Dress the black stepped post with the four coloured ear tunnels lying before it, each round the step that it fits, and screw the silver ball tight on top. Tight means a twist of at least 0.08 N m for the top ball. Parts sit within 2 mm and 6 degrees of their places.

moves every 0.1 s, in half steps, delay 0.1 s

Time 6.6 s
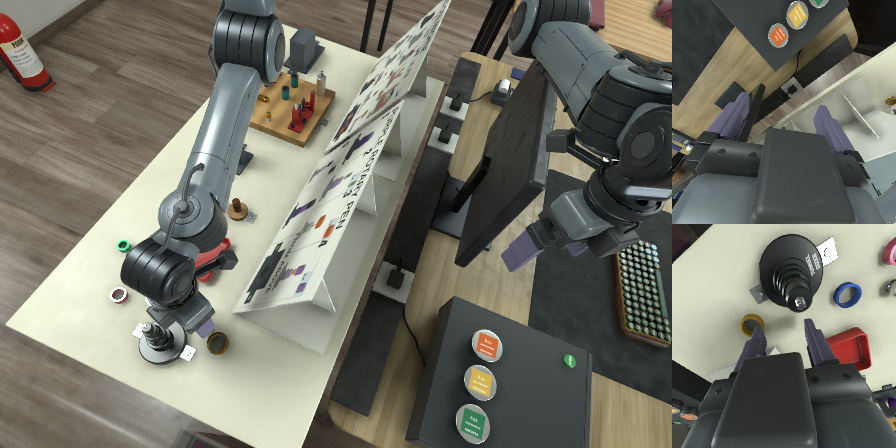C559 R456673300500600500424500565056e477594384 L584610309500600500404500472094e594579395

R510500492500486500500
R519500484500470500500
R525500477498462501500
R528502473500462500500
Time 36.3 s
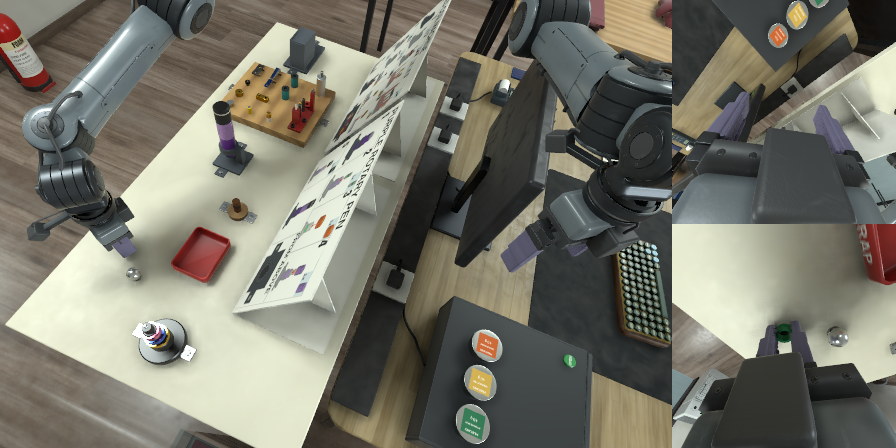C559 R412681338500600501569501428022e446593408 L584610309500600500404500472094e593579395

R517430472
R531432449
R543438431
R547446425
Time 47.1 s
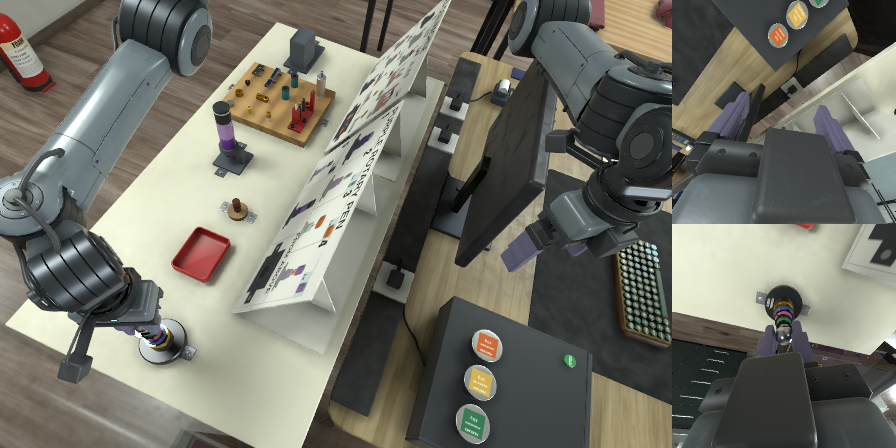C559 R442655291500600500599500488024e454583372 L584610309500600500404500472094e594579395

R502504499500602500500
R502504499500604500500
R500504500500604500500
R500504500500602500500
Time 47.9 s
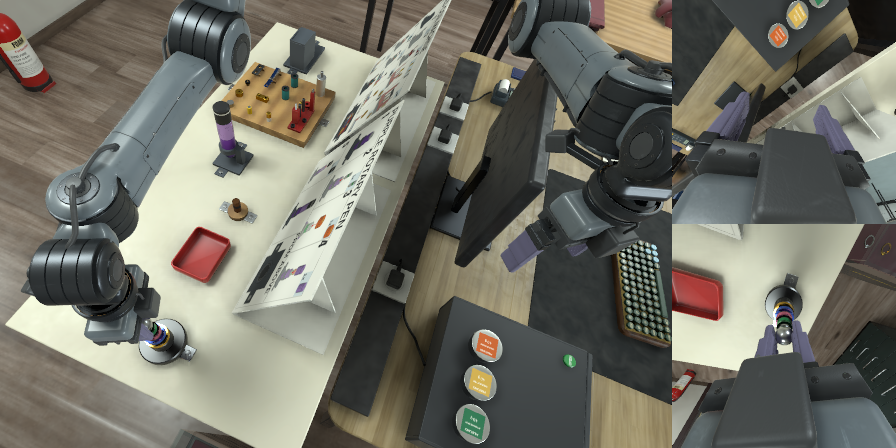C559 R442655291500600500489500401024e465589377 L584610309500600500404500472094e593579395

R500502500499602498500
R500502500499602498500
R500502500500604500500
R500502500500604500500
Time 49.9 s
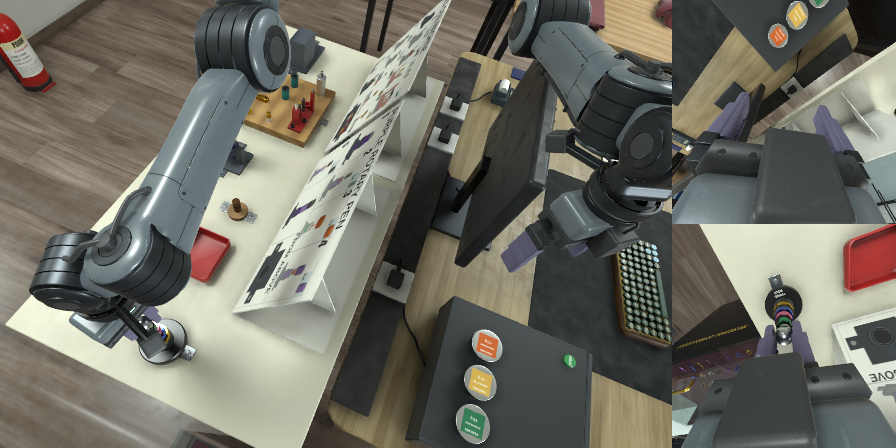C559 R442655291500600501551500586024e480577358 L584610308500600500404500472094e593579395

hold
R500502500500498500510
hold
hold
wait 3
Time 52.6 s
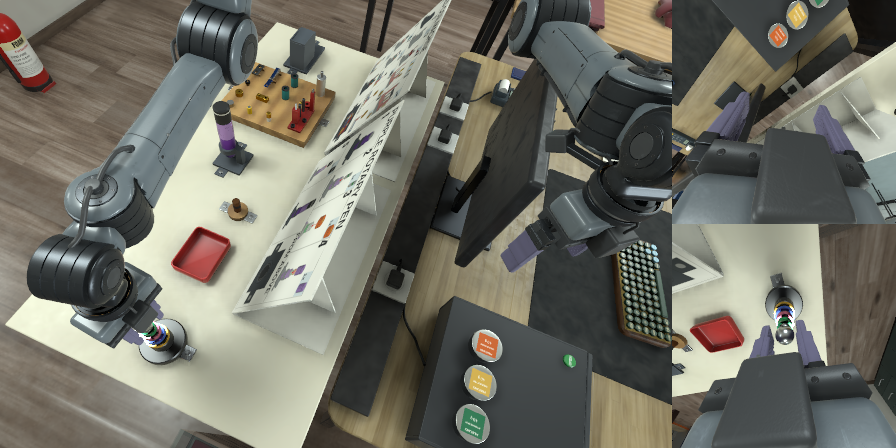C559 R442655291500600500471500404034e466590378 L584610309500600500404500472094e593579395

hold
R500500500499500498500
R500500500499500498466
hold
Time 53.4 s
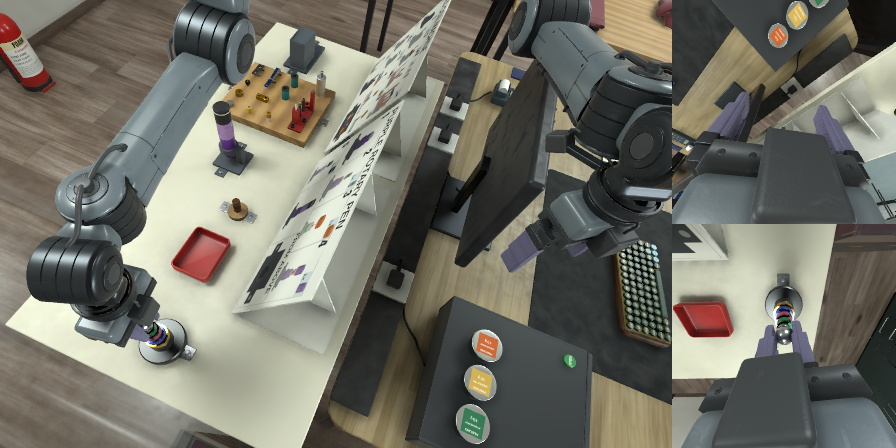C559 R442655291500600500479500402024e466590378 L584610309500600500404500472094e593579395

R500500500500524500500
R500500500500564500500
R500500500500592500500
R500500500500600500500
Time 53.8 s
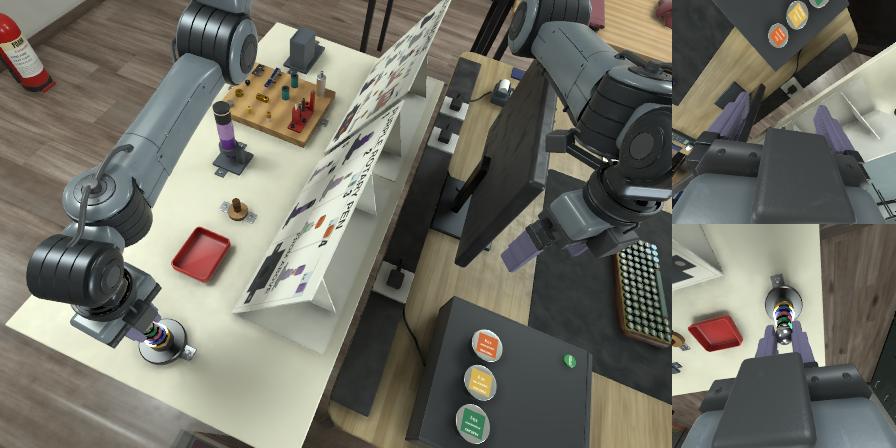C559 R442655291500600500441500419024e467590378 L584610308500600500404500472094e593579395

R500500500500600500500
R500500500500600500500
R500500500500598500500
R500500500500598500500
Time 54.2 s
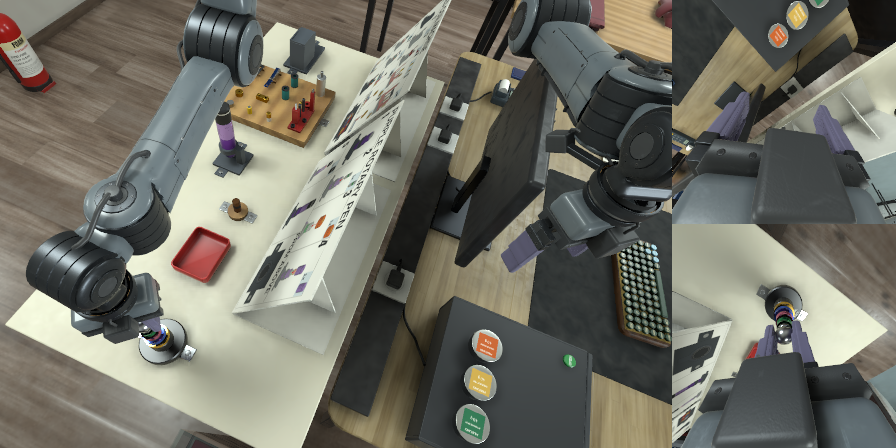C559 R442655291500600500401500483024e470590376 L584610308500600500404500472094e593579395

R501500502500600500500e515490479
R501500502500600500500
R501500502499600498500
R500500500499598498500
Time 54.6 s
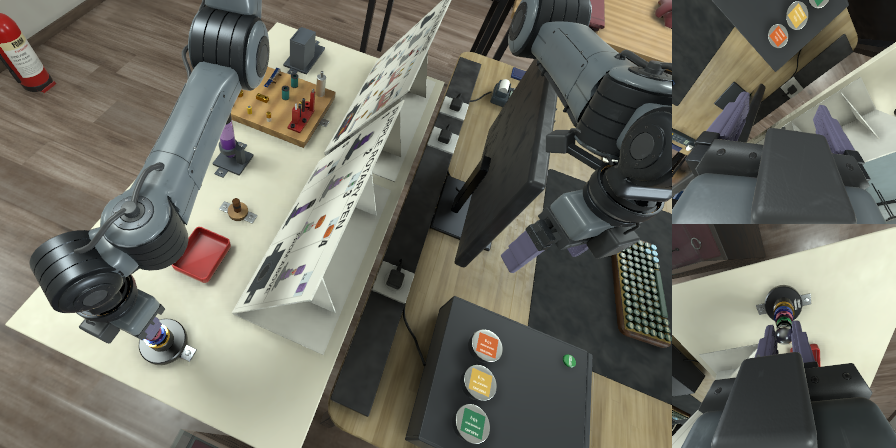C559 R442655291500600500418500557024e473587372 L584610308500600500404500472094e593579395

R500500500500600500500
R500500500500600500500
R500500500499598498500
R500500500499598498500
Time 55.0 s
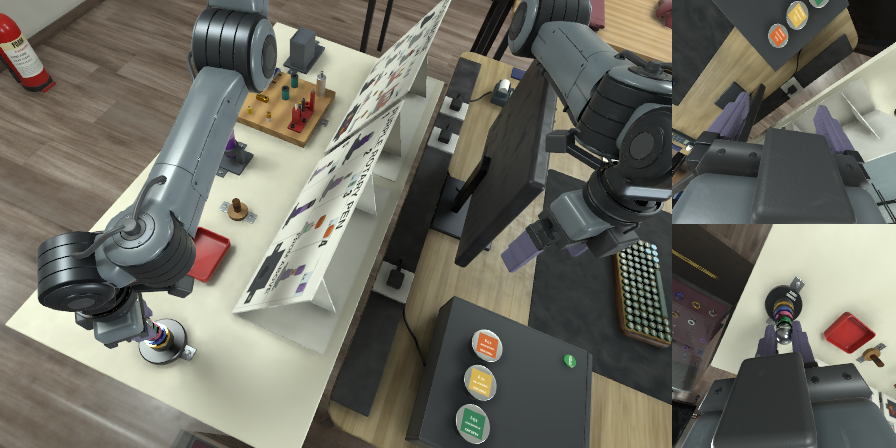C559 R442655291500600500480500598024e476582365 L584610308500600500404500472094e593579395

R500500500500600500500
R500500500500600500500
R500500500500576500500
R500500500500536500500
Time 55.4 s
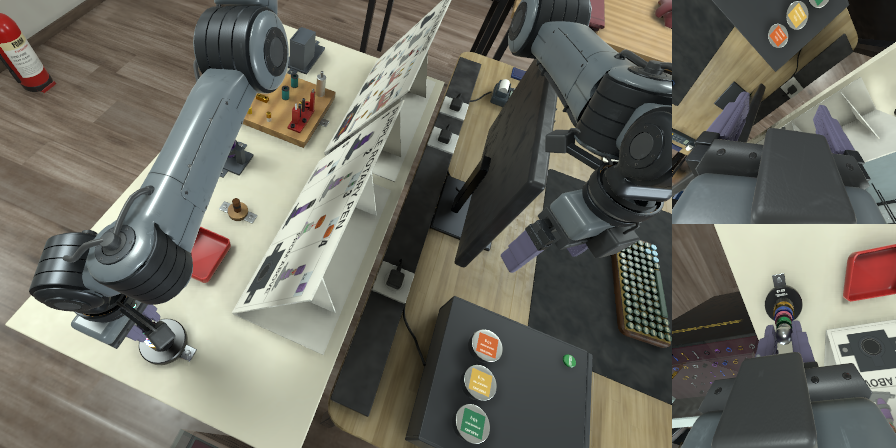C559 R442655291500600501548500588024e480577358 L584610308500600500404500472094e593579395

hold
hold
R500500500500498500510
hold
hold
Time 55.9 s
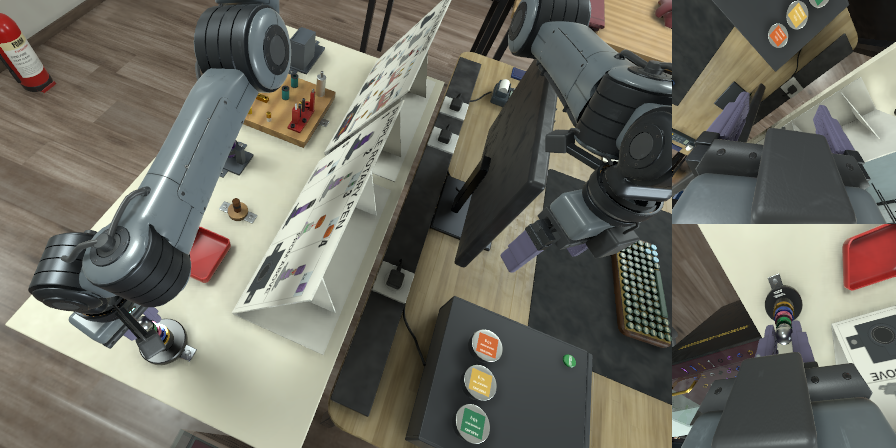C559 R442655291500600501551500586029e480576358 L584610309500600500404500472094e593579395

hold
R500500500500494500500
R500500500500458500500
R500500500500420500500
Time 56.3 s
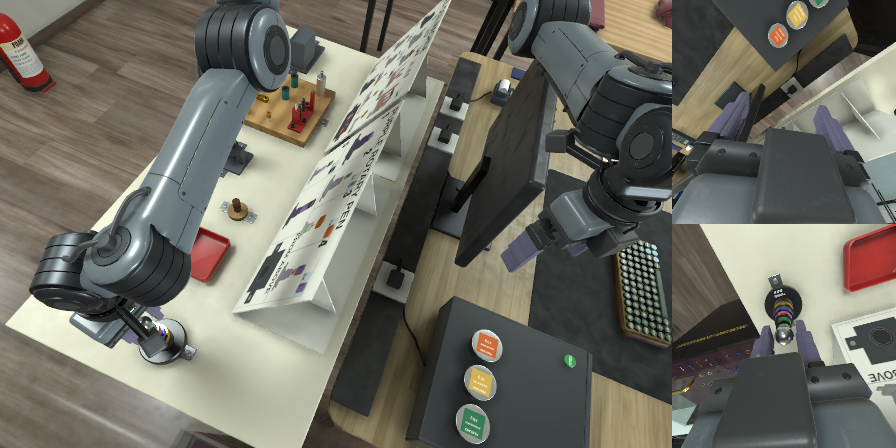C559 R442655291500600500538500592034e479577359 L584610308500600500404500472094e593579395

R498500501500404500500
R500500500499400498500
R502500499499400498500
R501500502500400500500
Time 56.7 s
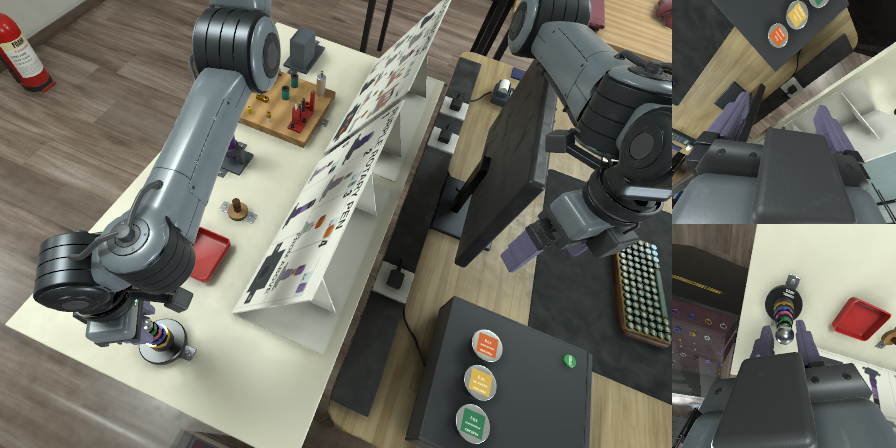C559 R442655291500600500464500593034e476583365 L584610309500600500404500472094e593579395

R500500500500402500500
R500500500499402498500
R500500500499402498500
R500500500500400500500
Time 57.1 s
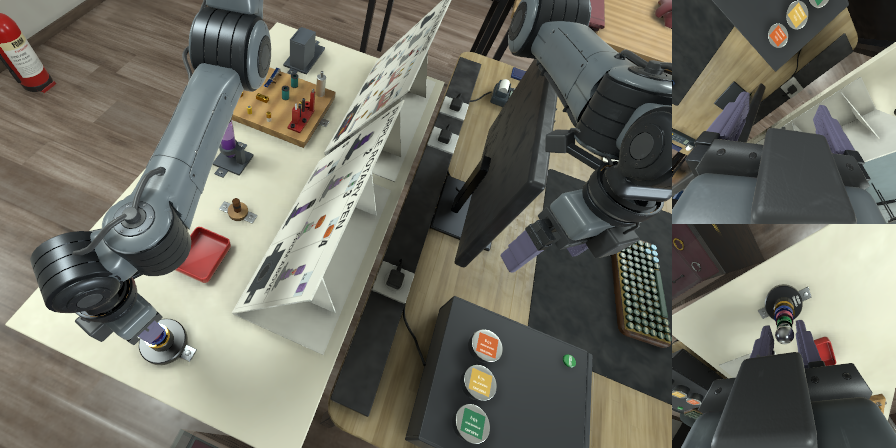C559 R442655291500600501410500543034e472587372 L584610309500600500404500472094e593579395

R500500500500400500500
R500500500499402498500
R498500501499402498500
R497500499497402499500
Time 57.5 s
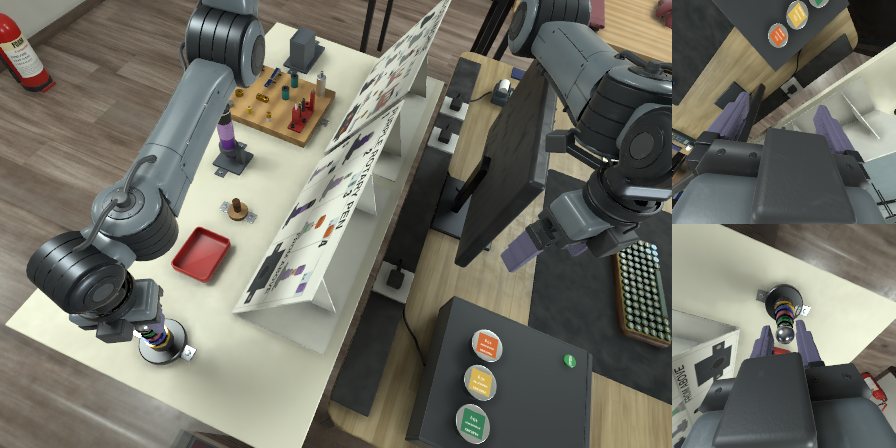C559 R442655291500600501405500468034e470589376 L584610309500600500404500472094e593579395

R500500500499402498500
R502500499500402500500
R500498500500400500500
R500500500500408500500
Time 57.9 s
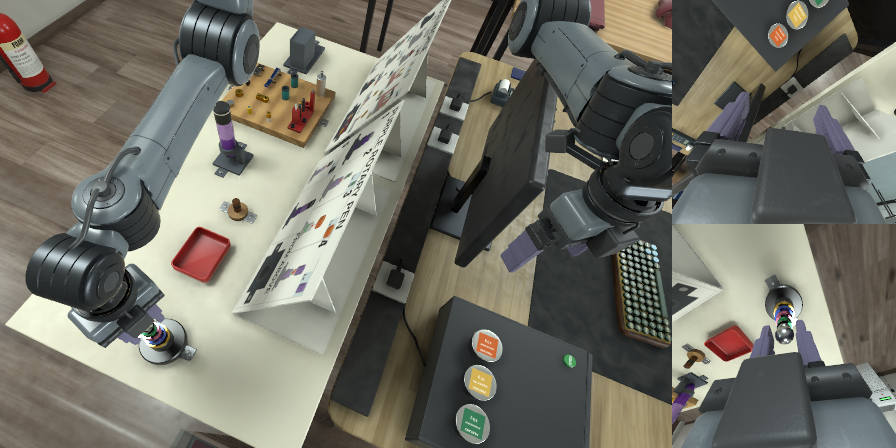C559 R442655291500600501454500411034e467590378 L584610309500600500404500472094e593579395

R500500500499444498500
R500500500499482498500
hold
R500500500500502500466
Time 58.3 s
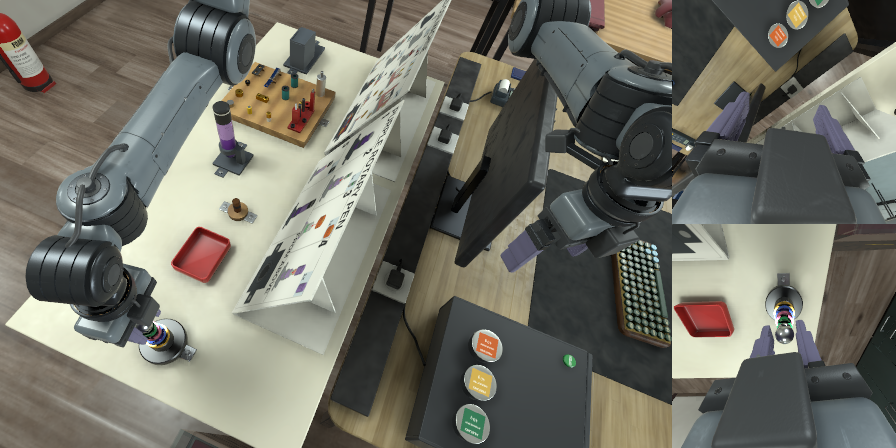C559 R442655291500600500478500402034e466590378 L584610309500600500404500472094e593579395

hold
hold
hold
hold
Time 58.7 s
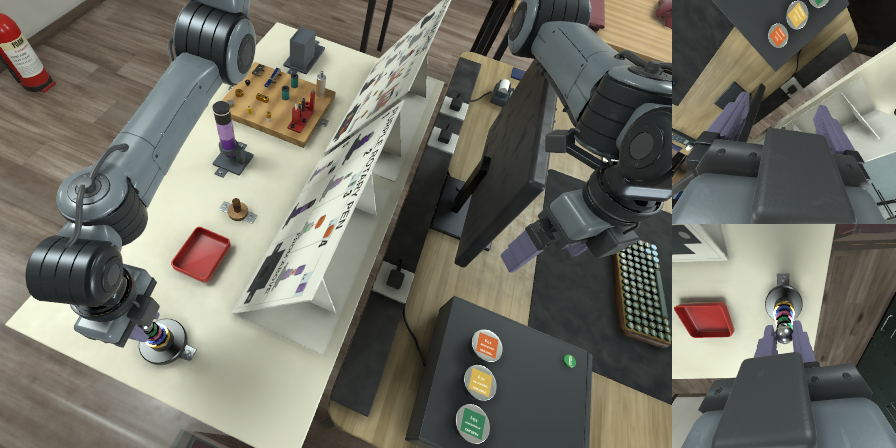C559 R442655291500600500477500403024e466590378 L584610308500600500404500472094e593579395

hold
R500500500500506500500
R500500500500542500500
R500500500500580500500
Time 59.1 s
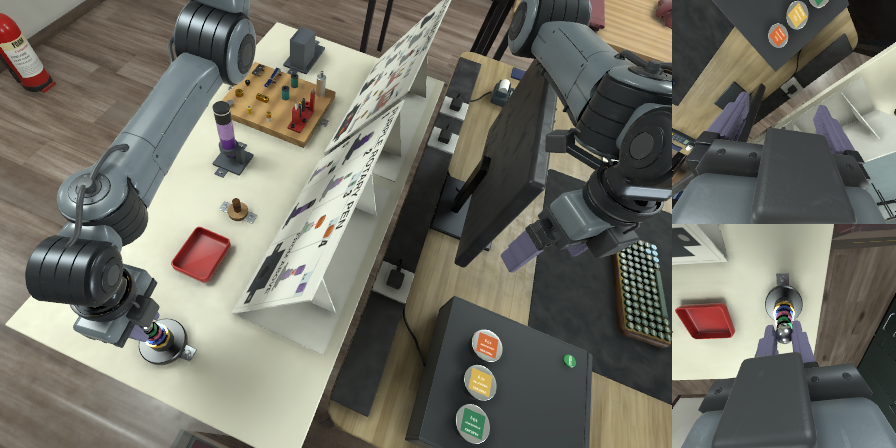C559 R442655291500600500464500407024e467590378 L584610309500600500404500472094e593579395

R500500500500596500500
R500500500500600500500
R500500500500600500500
R500500500500600500500
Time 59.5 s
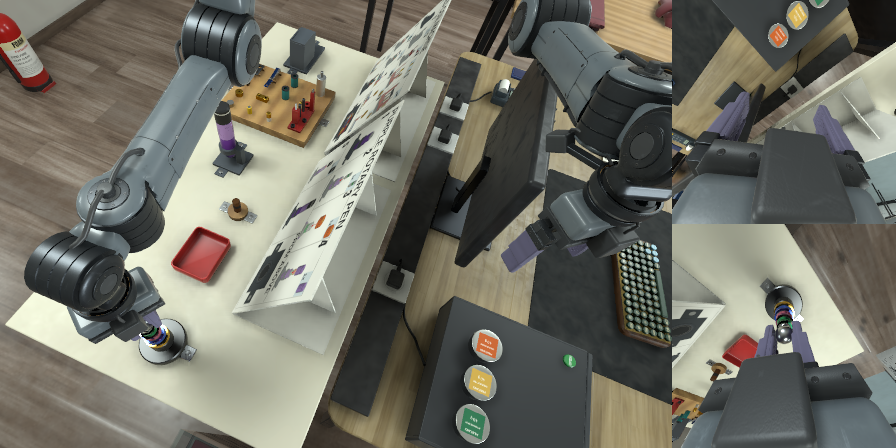C559 R442655291500600500410500457024e469590377 L584610309500600500404500472094e593579395

R500500500500600500500
R500500500500600500500
R500500500500598500500e515490479
R500500500500598500500
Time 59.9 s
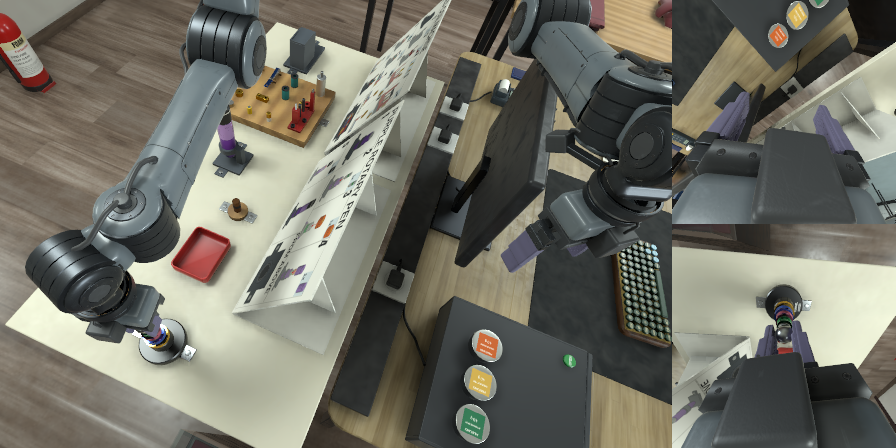C559 R442655291500600500405500531024e472588373 L584610309500600500404500472094e593579395

R500500500500598500500
R500500500500600500500
R500500500500600500500
R500500500500598500500
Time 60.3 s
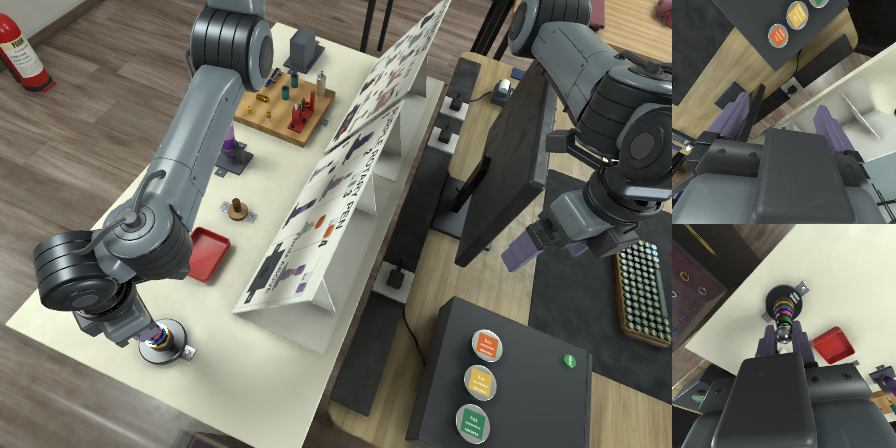C559 R442655291500600500453500588024e475585368 L584610308500600500404500472094e594579395

R500500500500598500500
R500500500500600500500
R500500500500600500500
R500500500500592500500
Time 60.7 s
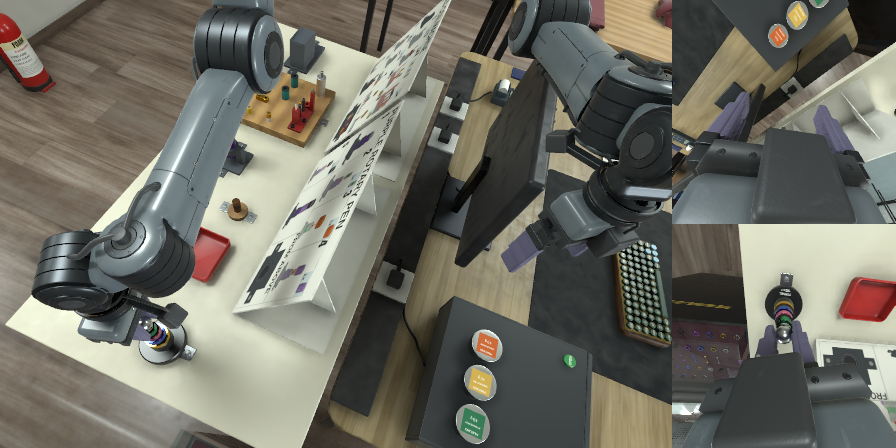C559 R442655291500600500528500596024e479579360 L584610308500600500404500472094e593579395

R500500500500556500500
R500500500500518500500
hold
R500500500500500500500
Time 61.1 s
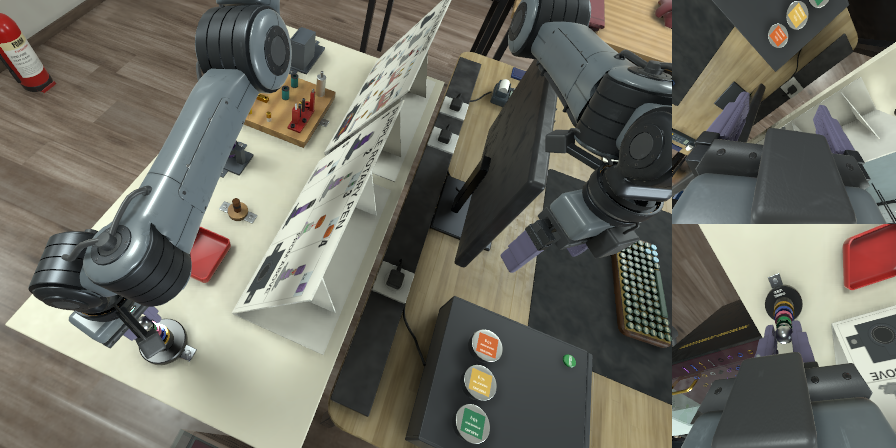C559 R442655291500600500551500586024e480577358 L584610309500600500404500472094e593579395

R500500500500500500510
hold
hold
hold
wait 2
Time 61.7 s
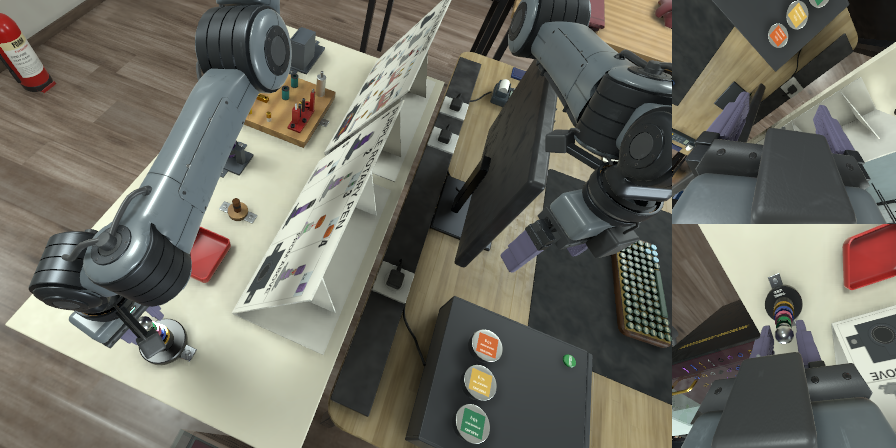C559 R442655291500600500551500586034e480577358 L584610309500600500404500472094e593579395

R500500500500492500500
R500500500500458500500
R500500500500420500500
R499500503500404500500
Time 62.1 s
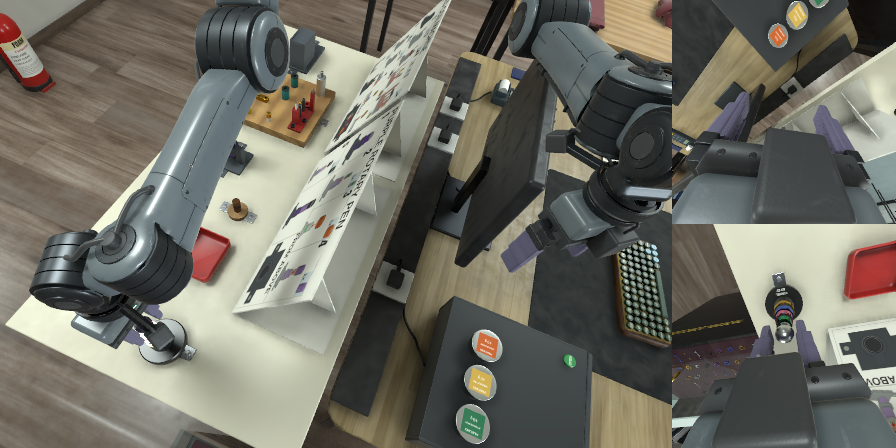C559 R442655291500600500521500598034e479579360 L584610309500600500404500472094e593579395

R498500501500402500500
R500500500500400500500
R502500499499400498500
R500500500499400498500
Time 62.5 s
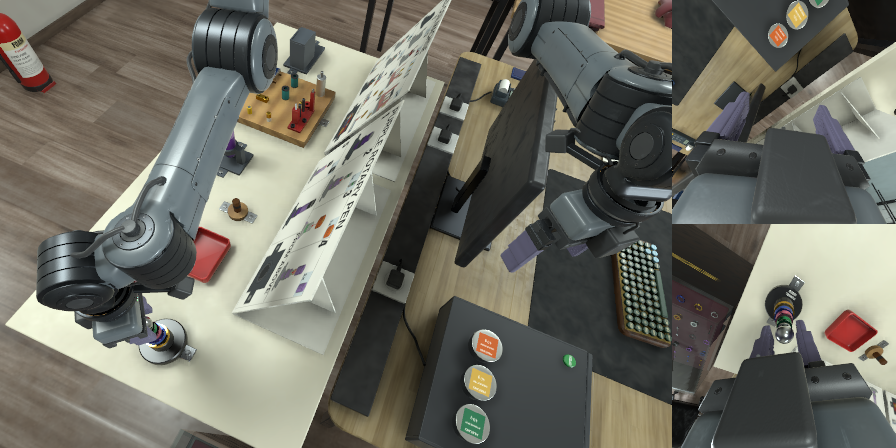C559 R442655291500600500447500585034e475585368 L584610309500600500404500472094e593579395

R498500501500402500500
R500500500500402500500
R502500499500402500500
R500500500499402498500
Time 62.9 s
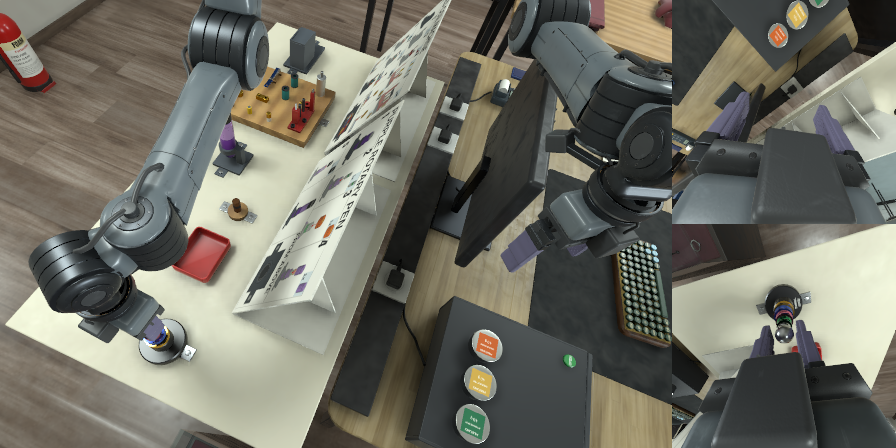C559 R442655291500600501403499525034e471588374 L584610309500600500404500472094e593579395

R498500501499402498500
R498500501500400500500
R500500500500400500500
R500500500499402498500
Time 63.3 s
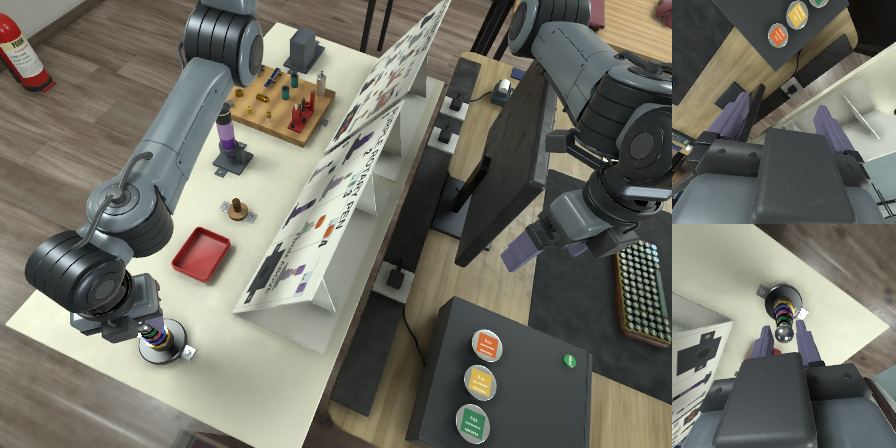C559 R442655291500600501413500451034e469590377 L584610309500600500404500472094e593579395

R500498500499402498500
R500500500500402500500
R500500500500408500500
R500500500499444498500
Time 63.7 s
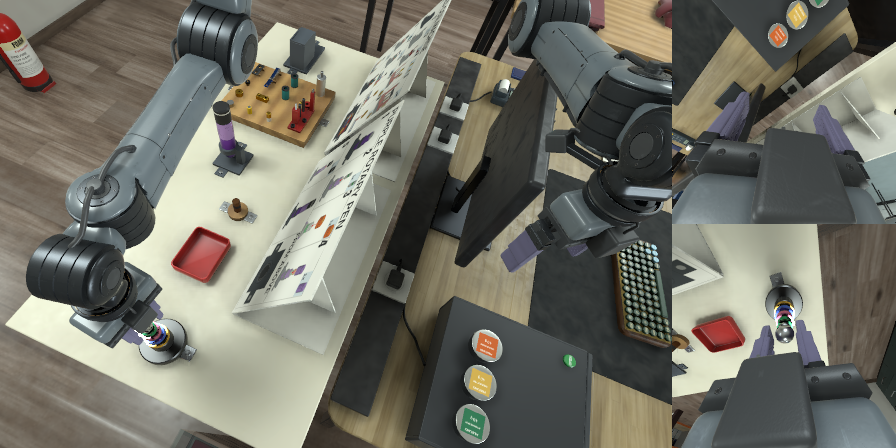C559 R442655291499600501469500405034e466590378 L584610309500600500404500472094e593579395

R500500500499482498500
hold
R500500500500500500466
hold
hold
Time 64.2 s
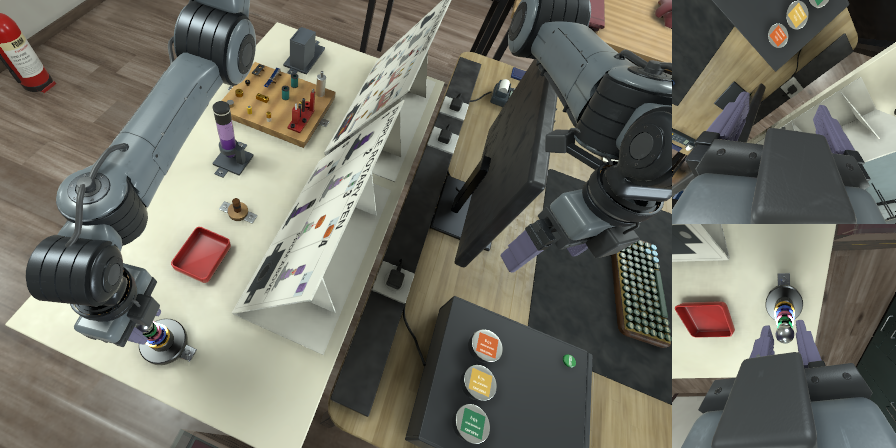C559 R442655291500600500478500402034e466590378 L584610309500600500404500472094e593579395

hold
hold
R500500500
R500500500500508500500
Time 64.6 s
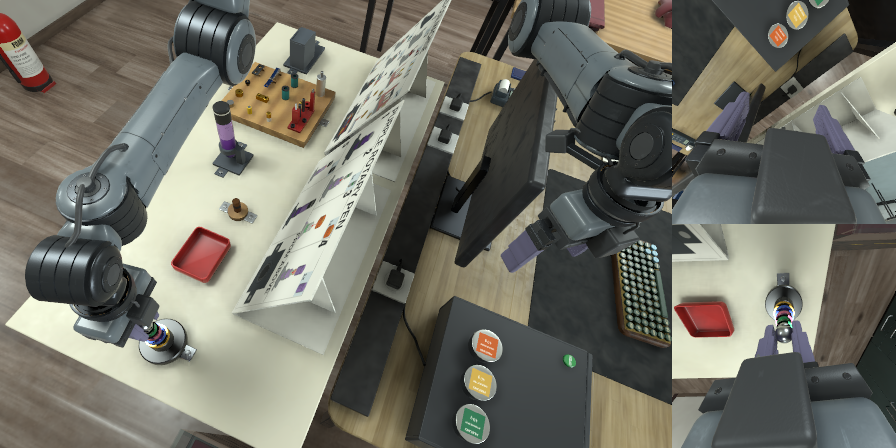C559 R442655291500600500477500403024e466590378 L584610309500600500404500472094e593579395

R500500500500544500500
R500500500500580500500
R500500500500596500500
R500500500500600500500
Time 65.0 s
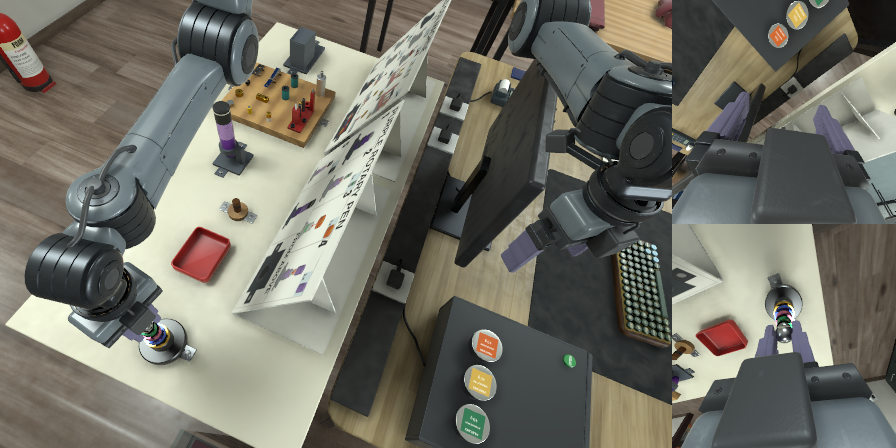C559 R442655291500600500426500433024e468590378 L584610309500600500404500472094e593579395

R500500500500600500500
R500500500500600500500
R500500500500598500500
R500500500500598500500e516490481
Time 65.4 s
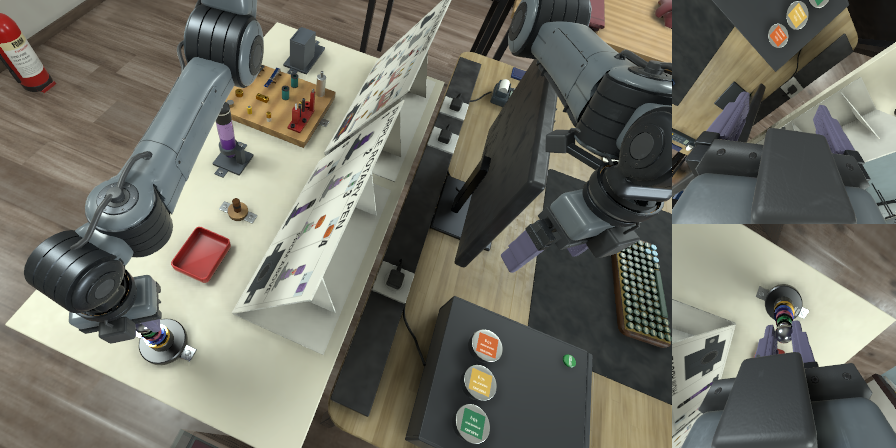C559 R442655291500600501400500494024e470589376 L584610309500600500404500472094e593579395

R500500500498598501500
R500500500500600500500
R500500500500600500500
R500500500500598500500
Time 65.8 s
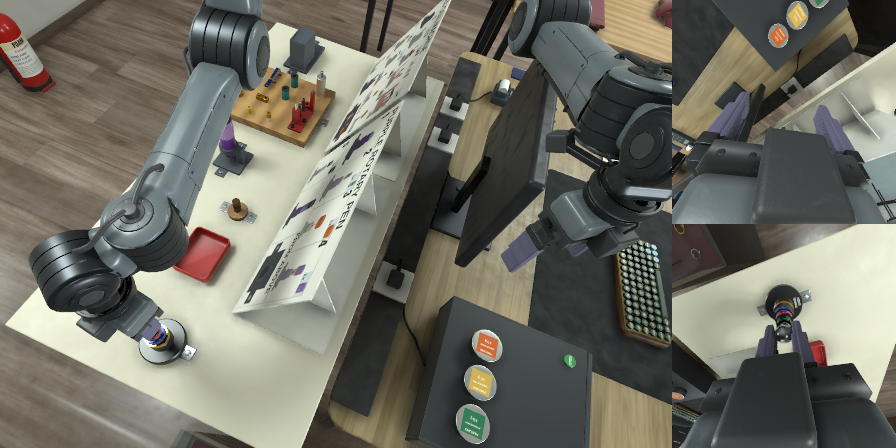C559 R442655291500600500424500565024e473586371 L584610308500600500404500472094e593579395

R500500500500598500500
R500500500500600500500
R500500500500598500500
R500500500500598500500
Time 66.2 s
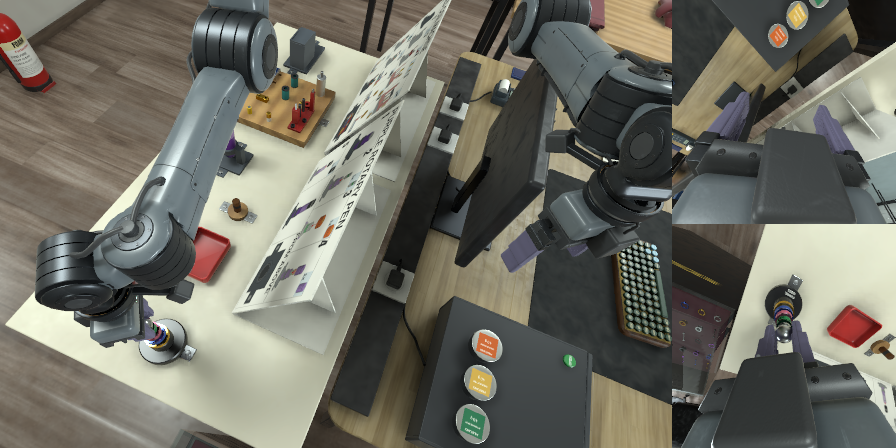C559 R442655291500600500490500599024e477582364 L584610308500600500404500472094e593579395

R500500500500600500500
R500500500500592500500
R500500500500556500500
hold
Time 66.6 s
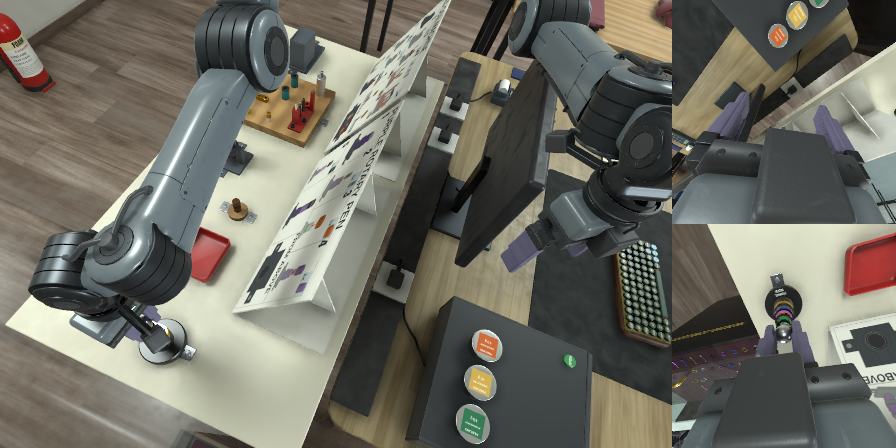C559 R442655291500600500550500587024e480577358 L584610308500600500404500472094e593579395

R500500500500502500500
hold
R500500500500500500510
hold
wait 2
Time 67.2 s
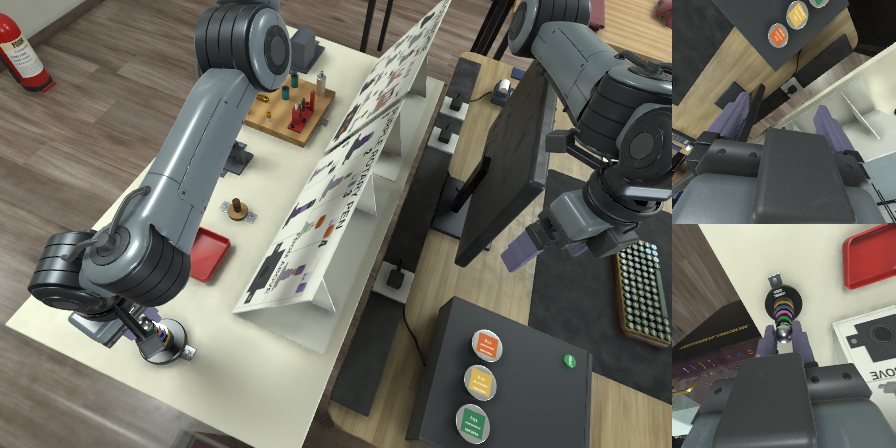C559 R442655291500600500551500586031e480577358 L584610309500600500404500472094e593579395

R500500500500492500500
R500500500500458500500
R498500501500420500500
R498500501500402500500
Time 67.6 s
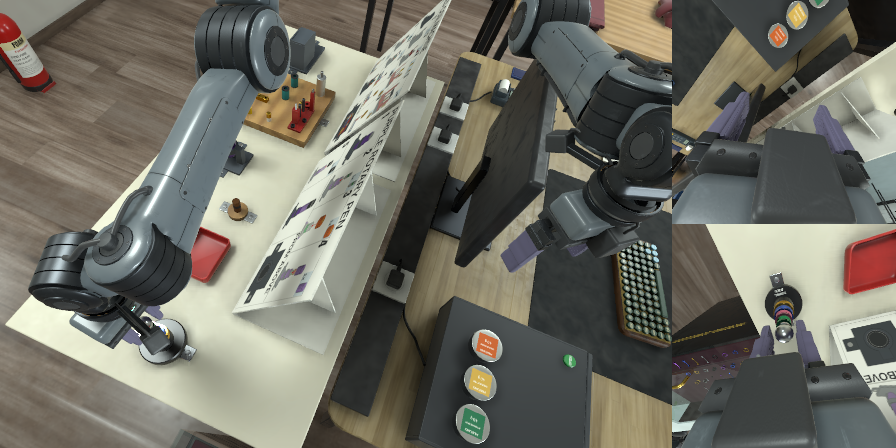C559 R442655291500600500531500595034e479579360 L584610308500600500404500472094e593579395

R500500500499400498500
R502500499499402498500
R501500502500402500500
R498500501500402500500
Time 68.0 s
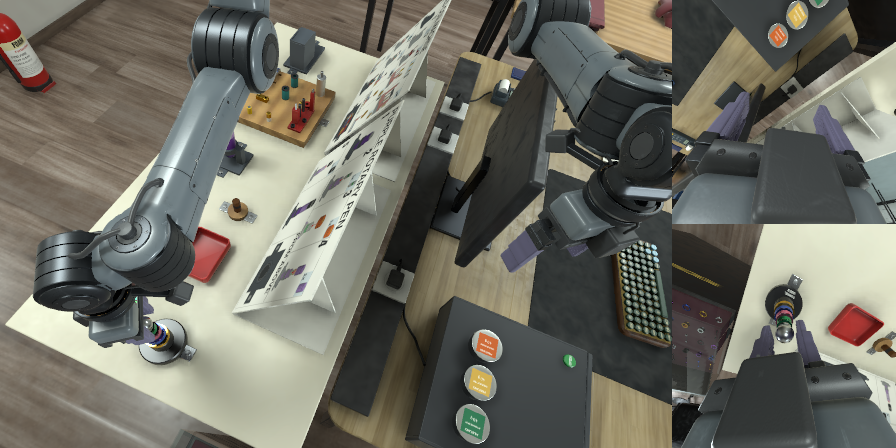C559 R442655291500600500448500585034e475584367 L584610309500600500404500472094e593579395

R500500500500400500500
R500500500499400498500
R500500500499402498500
R500500500497402499500
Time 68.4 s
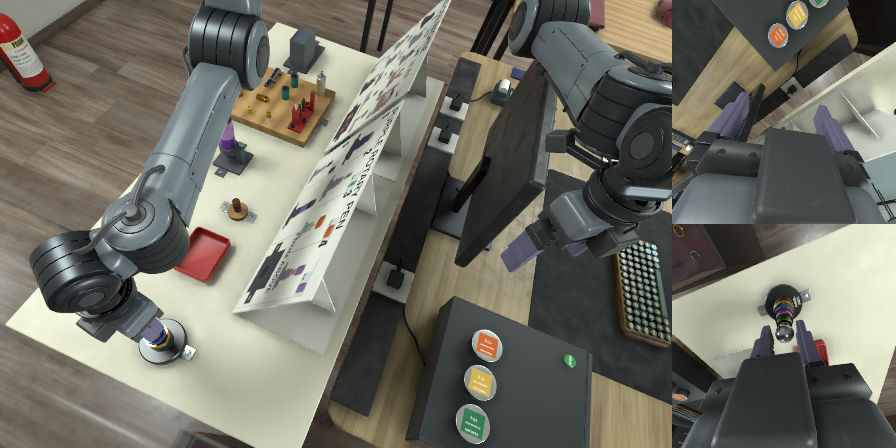C559 R442655291500600501406500534034e471588373 L584610309500600500404500472094e593579395

R500500500498402501500
R500500500500402500500
R499498498500400500500
R499498498499402498500
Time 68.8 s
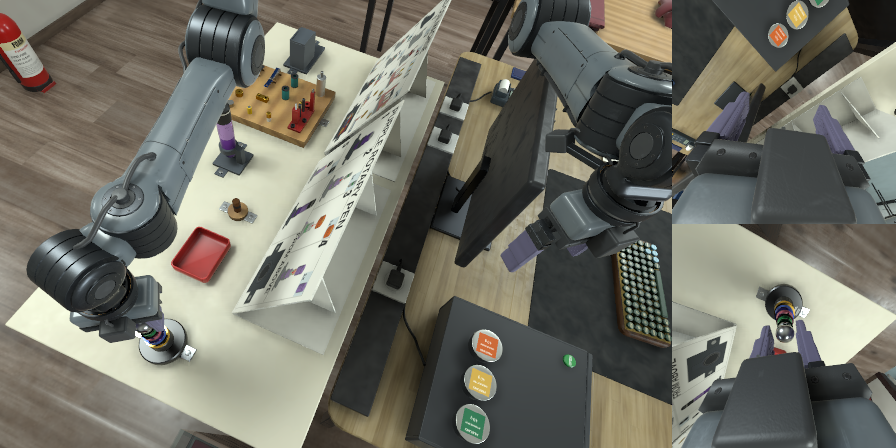C559 R442654291499600500413500451034e469590377 L584610309500600500404500472094e593579395

R500500500499402498500
R500500500500400500500
R500500500500408500500
R500500500500444500500
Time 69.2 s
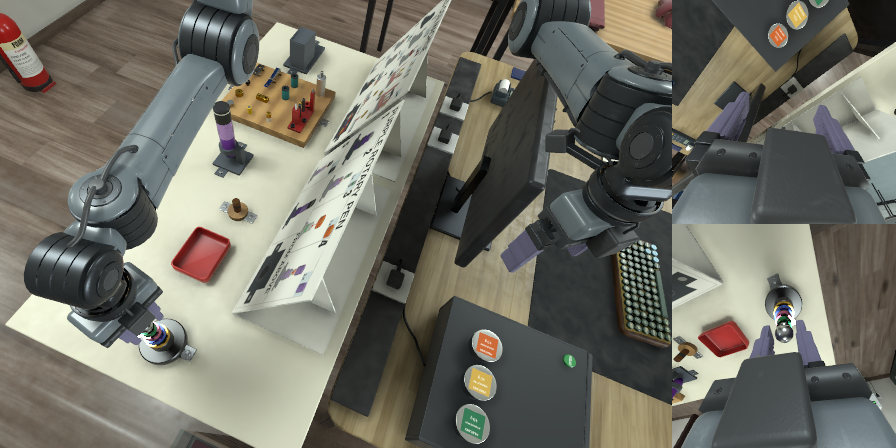C559 R442654291500600500462500408034e466590378 L584610309500600500404500472094e593579395

R500500500
hold
R500500500499500498466
hold
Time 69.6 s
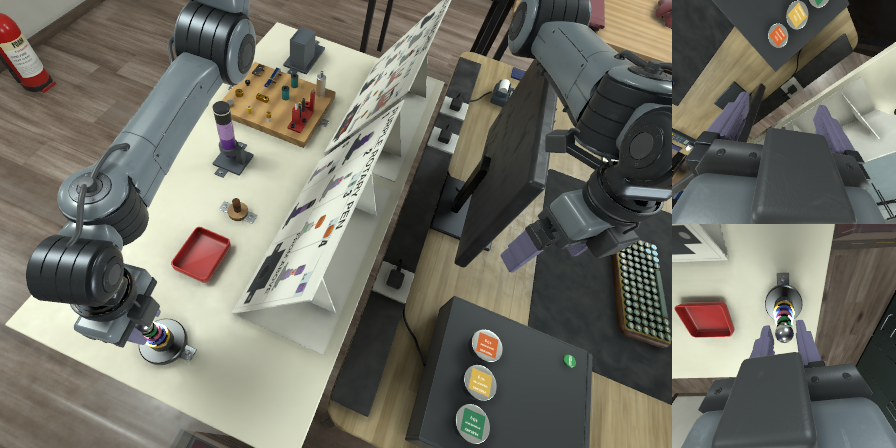C559 R442654291500600500477500403034e466590378 L584610309500600500404500472094e593579395

R500500500
hold
hold
hold
